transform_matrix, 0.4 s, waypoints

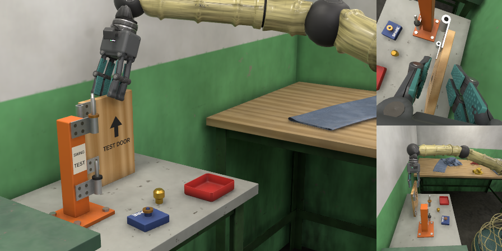R 939 -29 237, -3 41 -91, 100 8 0, 41. Camera -120 894 555, 63 -72 -28, -76 -65 -1
matrix: -0.067 0.997 -0.035 0.939 0.907 0.076 0.413 -0.029 0.415 -0.004 -0.910 0.237; gripper: 0.041

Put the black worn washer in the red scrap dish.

matrix: 0.007 0.998 0.069 0.900 0.852 -0.042 0.523 -0.032 0.524 0.056 -0.850 0.270
